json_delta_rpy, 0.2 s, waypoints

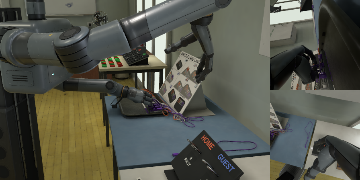R 589 -137 385, -62 24 -75, 78 15 -61, 96, tips 17 -13 122, 29 106 123, 6 107 125, -18 107 121. L 421 413 46, 70 54 -46, -69 69 -22, 0, tips 17 -34 108, 25 -54 110, 6 -44 69, -13 -42 60. Base. Camera 597 -975 558, -18 94 -30, 98 18 -1

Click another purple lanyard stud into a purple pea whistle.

{"right": {"position": {"x": 0.0, "y": 0.0, "z": -0.2}, "thumb": {"thumb_x": 0.0, "thumb_y": 0.1, "thumb_z": 0.0}, "index": {"index_x": 0.0, "index_y": -0.1, "index_z": 0.0}, "middle": {"middle_x": 0.0, "middle_y": -0.1, "middle_z": 0.0}, "ring": {"ring_x": 0.0, "ring_y": -0.1, "ring_z": 0.0}}, "left": {"position": {"x": -1.3, "y": -2.9, "z": -3.6}, "rotation": {"roll": 6.2, "pitch": 2.2, "yaw": -1.9}, "thumb": {"thumb_x": 0.4, "thumb_y": -3.1, "thumb_z": -1.2}, "index": {"index_x": 0.0, "index_y": 2.9, "index_z": -1.5}, "middle": {"middle_x": 0.0, "middle_y": 0.2, "middle_z": 0.0}, "ring": {"ring_x": 0.0, "ring_y": 0.0, "ring_z": 0.1}}, "base": {"forward": 0.0, "left": 0.1, "turn_left": 0.0}}
